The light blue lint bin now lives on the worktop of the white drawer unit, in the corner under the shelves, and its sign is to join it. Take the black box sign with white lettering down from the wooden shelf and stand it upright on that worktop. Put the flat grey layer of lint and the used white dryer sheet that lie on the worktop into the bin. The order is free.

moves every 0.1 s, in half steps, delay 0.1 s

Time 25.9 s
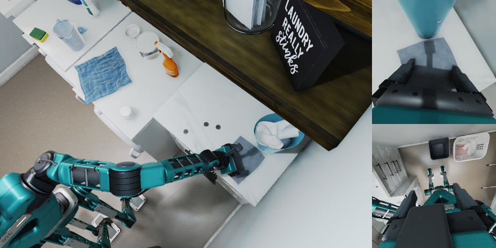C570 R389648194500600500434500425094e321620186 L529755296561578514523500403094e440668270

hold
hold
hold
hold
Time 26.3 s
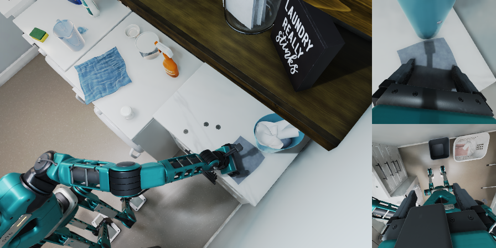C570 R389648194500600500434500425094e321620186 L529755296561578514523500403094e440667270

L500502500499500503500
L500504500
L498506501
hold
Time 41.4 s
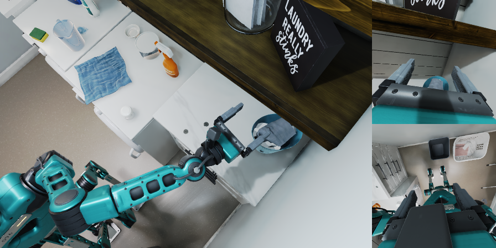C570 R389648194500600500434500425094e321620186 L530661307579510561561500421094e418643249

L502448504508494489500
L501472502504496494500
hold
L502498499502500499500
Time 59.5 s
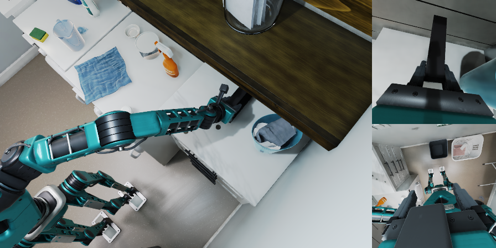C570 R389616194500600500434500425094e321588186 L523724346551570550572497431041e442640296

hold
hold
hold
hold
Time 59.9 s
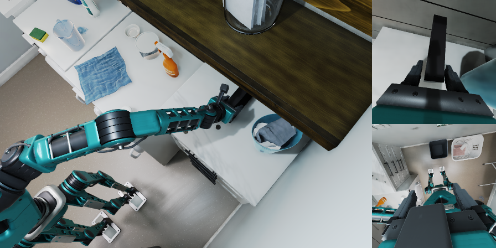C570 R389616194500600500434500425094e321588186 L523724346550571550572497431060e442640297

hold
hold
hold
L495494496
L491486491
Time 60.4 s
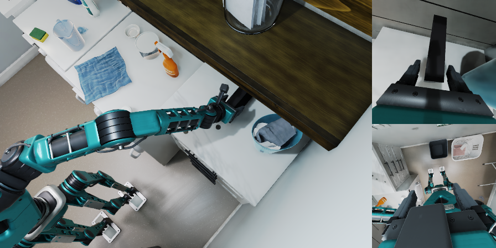C570 R389616194500600500434500425094e321588186 L523724346550571550572497431067e442640297

L484476481
L477466476500500500504
L472460472e490454449
L468458469500500500519e485452445
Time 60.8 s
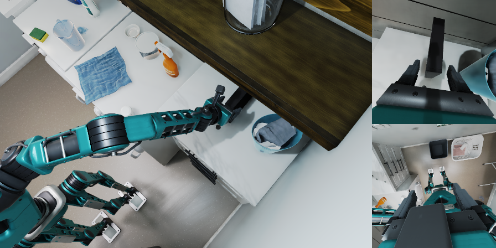C570 R389616194500600500434500425094e321588186 L519718341550571549572497431071e440633292

L462460461e480452443
L456462457500500500515e475454438
L452464450e472458431
L452468450e470464432
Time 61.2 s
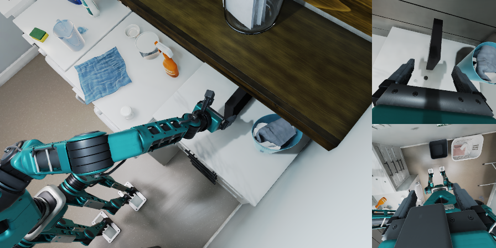C570 R389616194500600500434500425094e321588186 L510709333551570549572496431094e436623278

L460478462e475474450
L474488475
L490496489
L498500496
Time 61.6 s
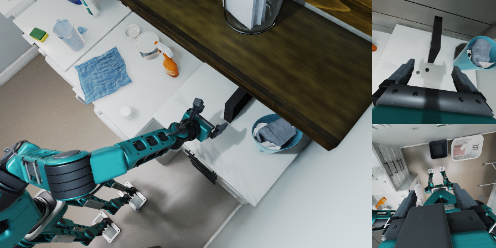C570 R389616194500600500434500425094e321588186 L502705325551571549572496431094e430617266

hold
L500500500
hold
hold
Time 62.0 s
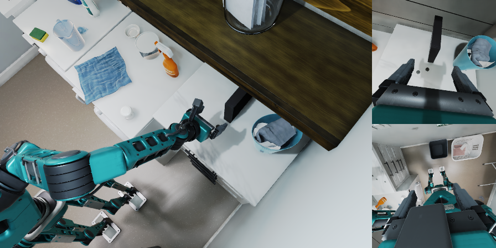C570 R389616194500600500434500425094e321588186 L502705325551571549572496431094e430616266

hold
hold
hold
hold
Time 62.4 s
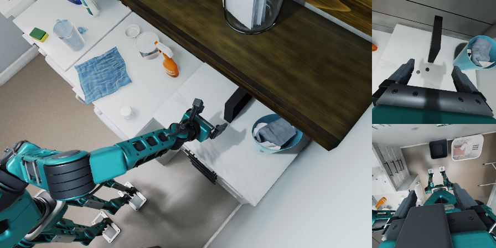C570 R389616194500600500434500425094e321588186 L502705325551571549572497431094e430616266

done
